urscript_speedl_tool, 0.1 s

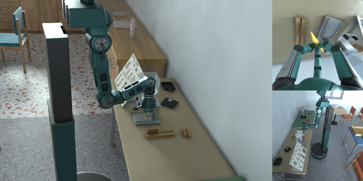R 159 943 1319, 11 90 42, -1 -42 91, 1, tips 0 -8 151, 9 5 153, -6 4 151. Base. Camera 1114, 4 51 86, 100 -8 0

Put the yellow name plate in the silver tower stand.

speedl(in_tool([0.188, 0.112, -0.081, 0.00, 0.00, -0.81]), a=5)
rq_move(254)
set_thumb([0.000, 0.000, 0.000])
set_index([0.000, 0.000, 0.000])
set_middle([0.000, 0.000, 0.000])
set_base([0.000, 0.000, 0.00])
